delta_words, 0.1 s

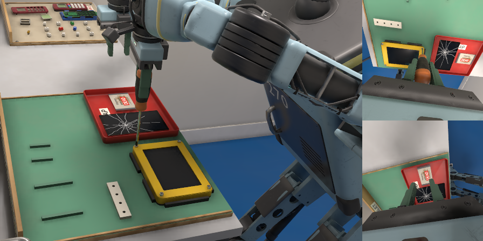R -100 545 1231, 2 100 2, 93 -2 36, 34. L -23 516 974, -1 100 0, -26 -1 96, 29. Base. Camera 708, 7 52 85, 99 -13 0

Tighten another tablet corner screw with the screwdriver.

R right 0 L down 2 near 1 cw 30 close 29 B500500500
